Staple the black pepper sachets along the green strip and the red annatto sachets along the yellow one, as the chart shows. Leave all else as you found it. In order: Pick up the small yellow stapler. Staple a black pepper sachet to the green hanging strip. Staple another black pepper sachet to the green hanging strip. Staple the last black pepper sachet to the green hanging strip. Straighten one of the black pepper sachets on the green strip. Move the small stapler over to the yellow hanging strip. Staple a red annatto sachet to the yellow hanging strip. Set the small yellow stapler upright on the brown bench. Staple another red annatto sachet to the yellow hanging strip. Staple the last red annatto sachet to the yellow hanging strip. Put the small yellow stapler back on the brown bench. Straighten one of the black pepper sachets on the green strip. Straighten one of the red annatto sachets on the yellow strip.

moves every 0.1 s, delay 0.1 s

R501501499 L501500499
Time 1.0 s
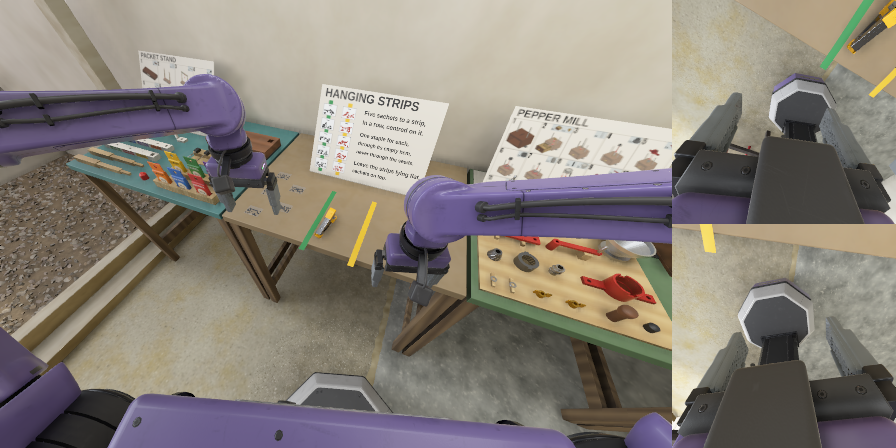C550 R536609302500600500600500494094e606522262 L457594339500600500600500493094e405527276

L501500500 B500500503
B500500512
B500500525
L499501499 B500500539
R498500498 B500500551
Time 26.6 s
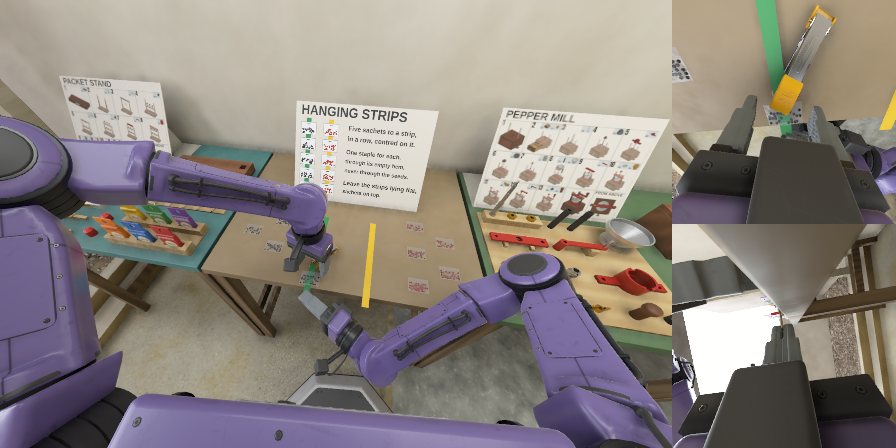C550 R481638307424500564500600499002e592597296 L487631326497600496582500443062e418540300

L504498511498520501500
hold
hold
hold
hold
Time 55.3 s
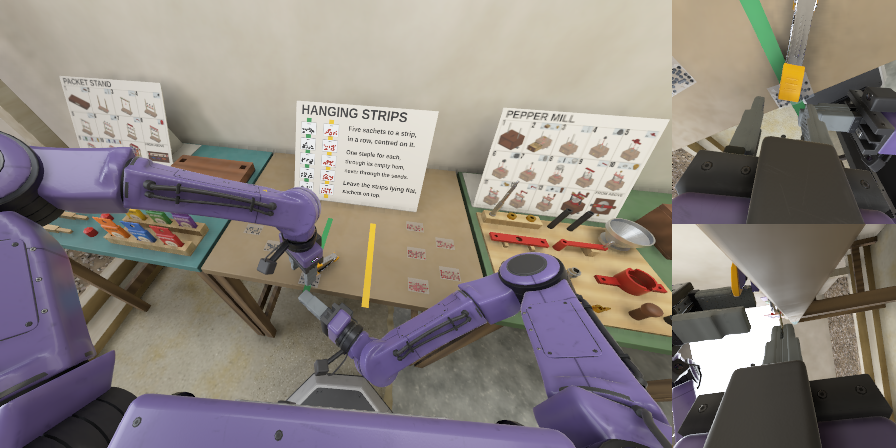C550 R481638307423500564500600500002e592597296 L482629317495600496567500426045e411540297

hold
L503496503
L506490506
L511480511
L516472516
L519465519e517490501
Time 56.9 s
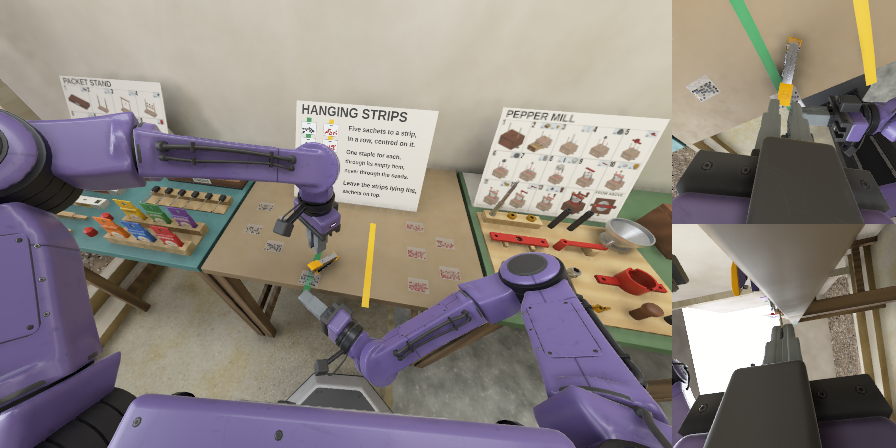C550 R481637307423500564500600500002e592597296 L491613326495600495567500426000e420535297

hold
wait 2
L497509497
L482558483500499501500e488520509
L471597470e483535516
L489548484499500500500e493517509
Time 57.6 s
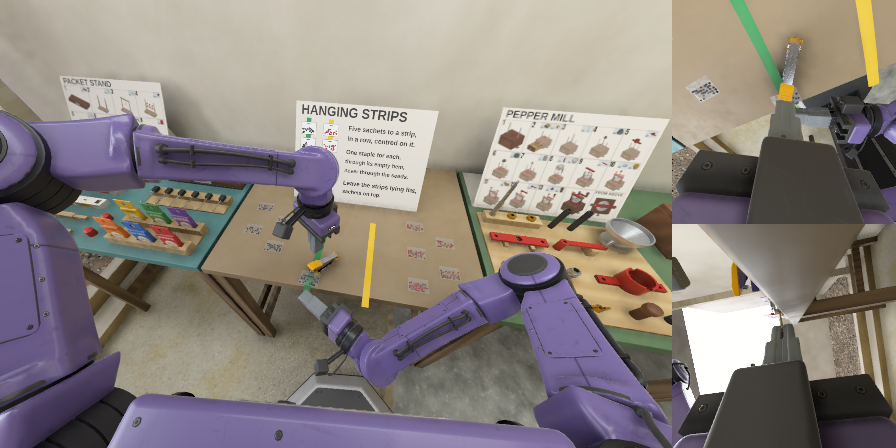C550 R481637307423500564500600500002e592597296 L488620325494600496567501426000e417539299

L515466506e508487495
L518428509e507473485
L504441500
L492469491
L489487492
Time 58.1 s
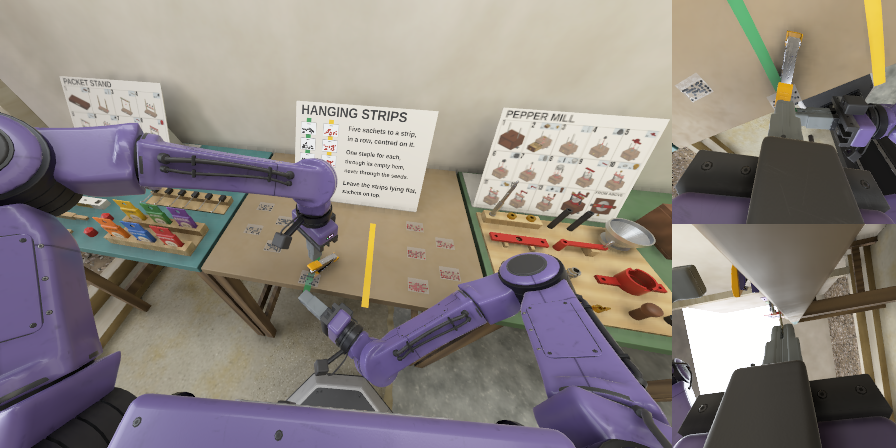C550 R480638307423500564500600500002e591597296 L488615323494600495567500426000e415534295

hold
hold
hold
hold
L500504500500500500540
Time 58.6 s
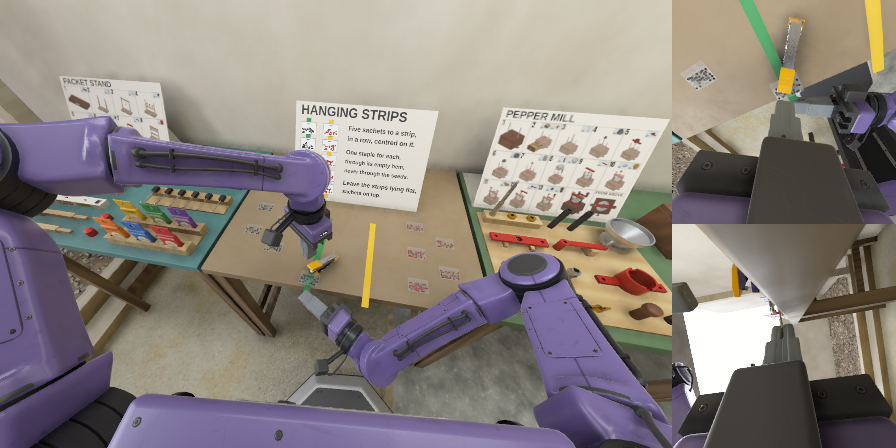C550 R481638307423500564500600500002e592597296 L486613321495600495567500426000e415534294

L501510500500500500540
L502516500500500500530
L502520501
L501521501
L501522501e502510508
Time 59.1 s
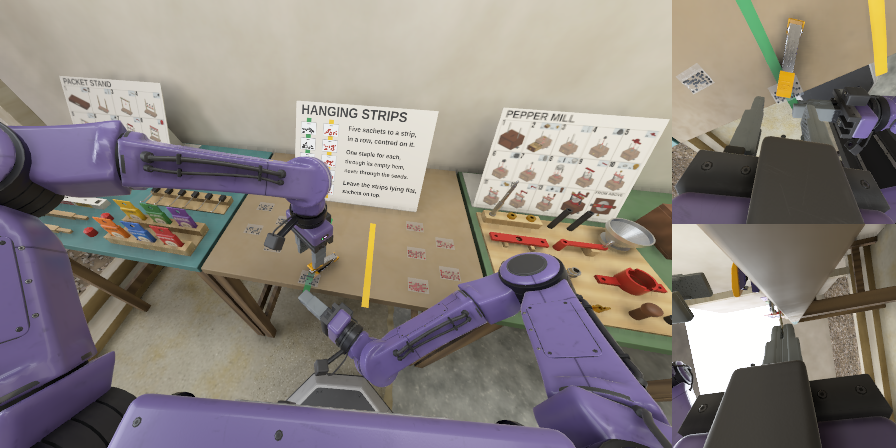C550 R481638307424500564500600500002e592597296 L487618322495600495567500426045e416535296

L501524501e502512509
L501526500e502513510
L501525500
L501523499
L500516500
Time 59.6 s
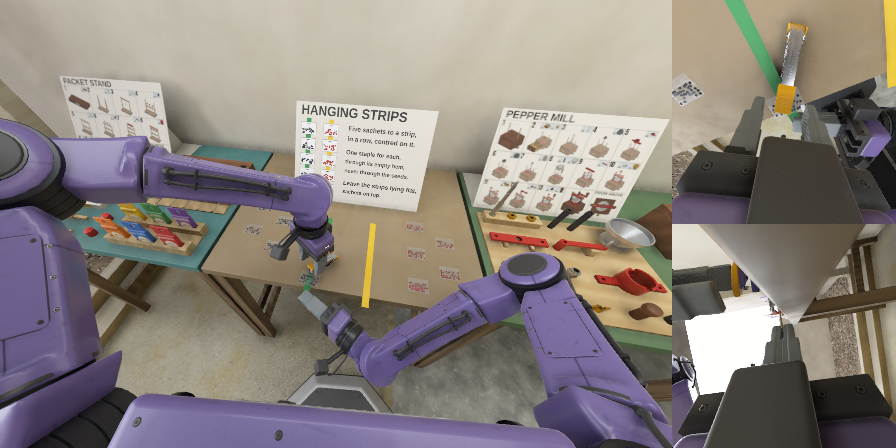C550 R481638307424500564500600500002e592597296 L487627322495600495567500426045e417540299

hold
L500503500
hold
hold
L500500500500500500460
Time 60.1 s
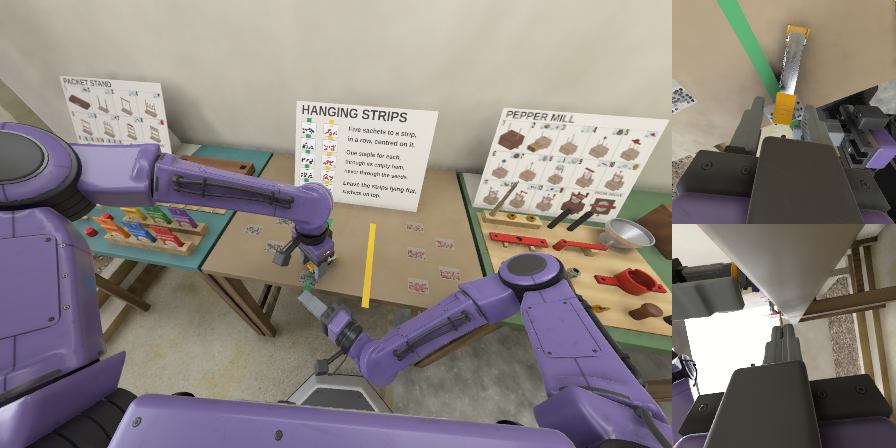C550 R481638307424500564500600500002e592597296 L487630322495600495567500426045e418541300

L500500500500500500460
L500500500500500500460
L500500500500500500480
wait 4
L501499506
L502499512
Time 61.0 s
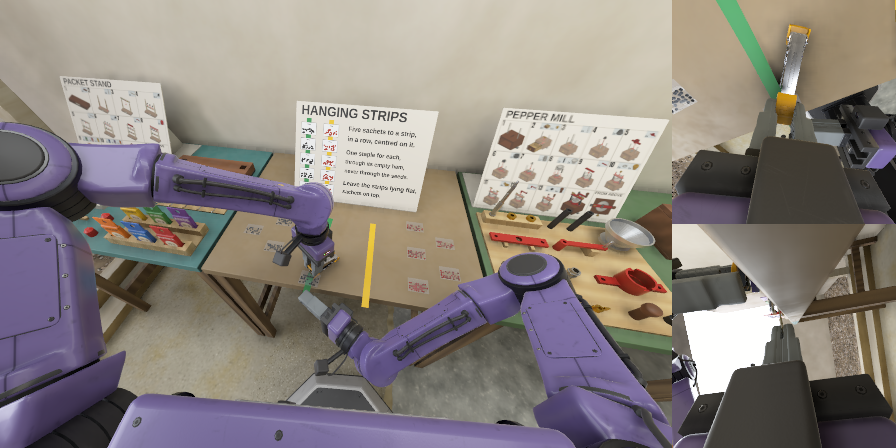C550 R481638307423500564500600500002e592597296 L487630322495600495567500426020e418541300

L504499519
L505500523
L505500525
L506500526e508509507
L506499526
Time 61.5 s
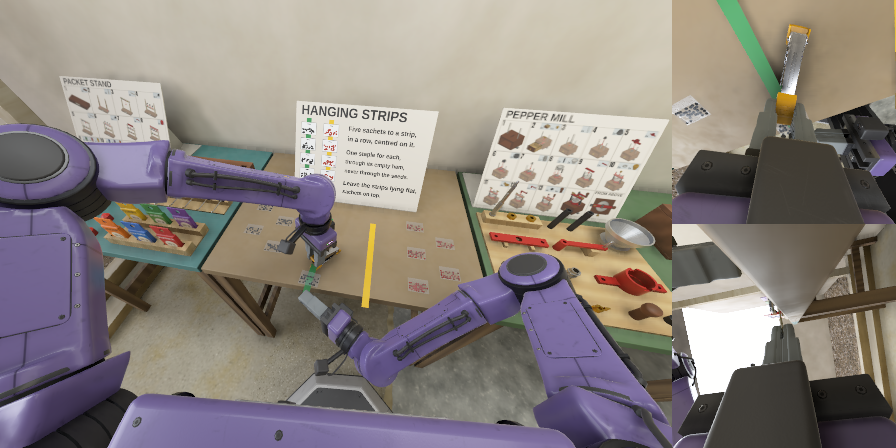C550 R481638307424500564500600500002e592597296 L489630330494600495567500426020e421542302

L506500525
L505500523
L504500519
L502500513
hold
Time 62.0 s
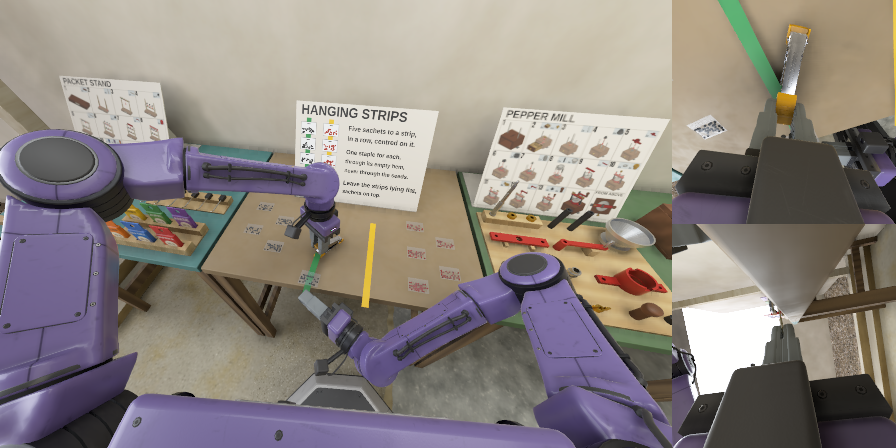C550 R481637307424500564500600499002e592597296 L491630338495600495567500426020e425545304

hold
hold
hold
L500500500501500500524
hold
hold
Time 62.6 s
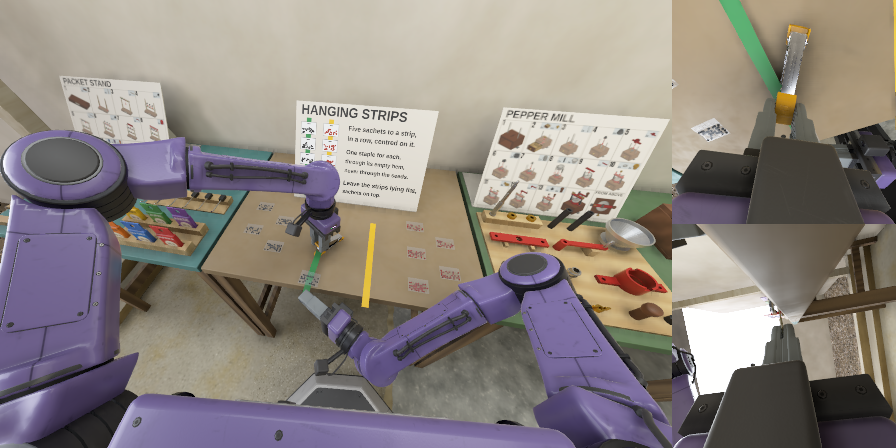C550 R481637307423500564500600500002e592597296 L491630339495600495567500426044e425545305

hold
L500496500500500500518
L500488500
L492482501500495499500
L476479503501487499500e476490488
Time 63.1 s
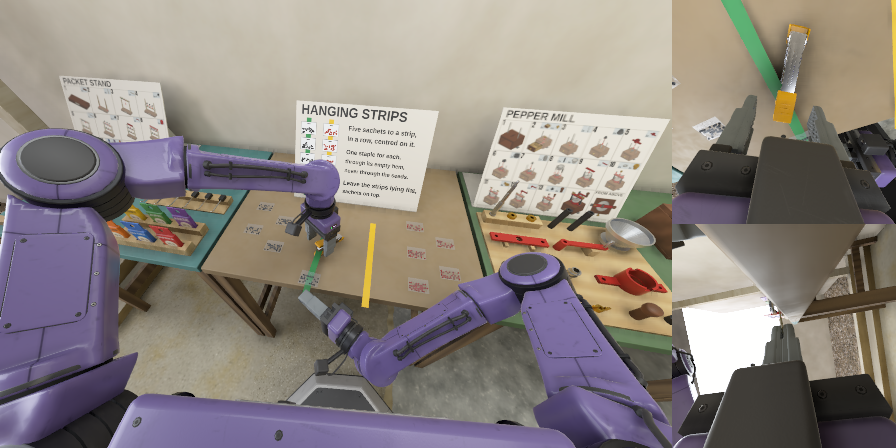C550 R481637307423500564500600499002e592597296 L490627339495600496567500426062e424543304

L457484505502476498500e462491482
L440494508503467498500e451494477
L431505509503462497500e449498474
L429513510503461498500e451502474
L437516508503465498500e459505477
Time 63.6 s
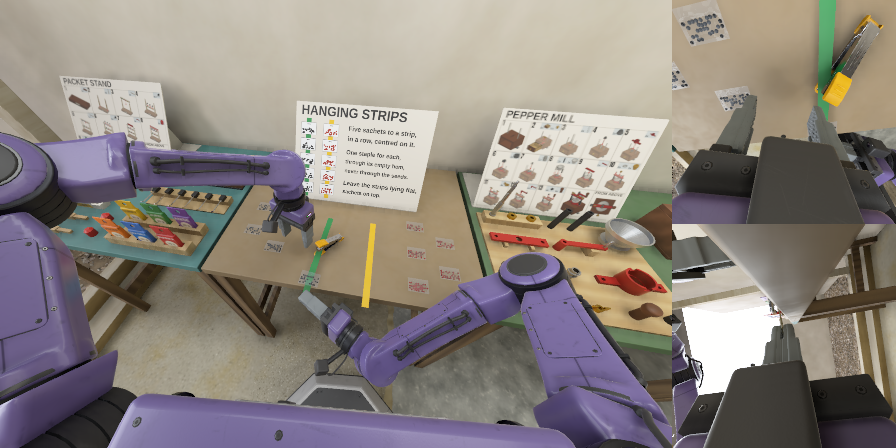C550 R481638307423500564500600500002e592597296 L470625342499600498590500457062e408542296

L451515506502473499500e469505482
L467511504502482500500
L482506502501490500500
L492502501
hold
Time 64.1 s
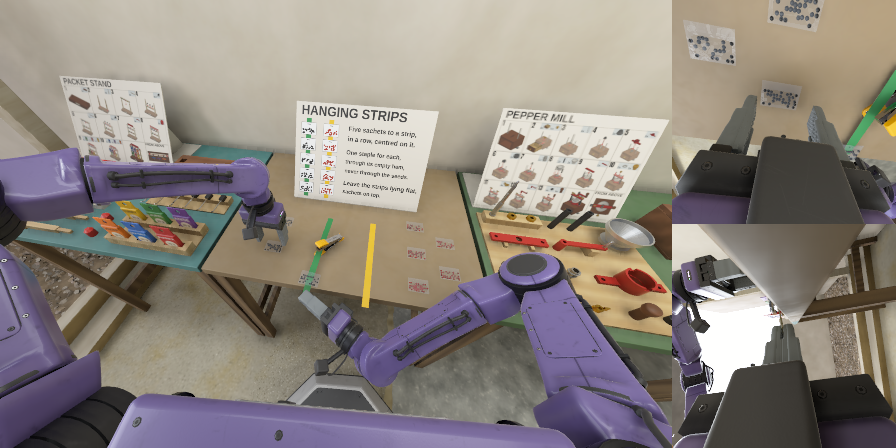C550 R481638307423500564500600500002e592597296 L457630344501600500598499482062e399543291

hold
hold
L499506501
L499512501500500501500
L498519501
L498522501
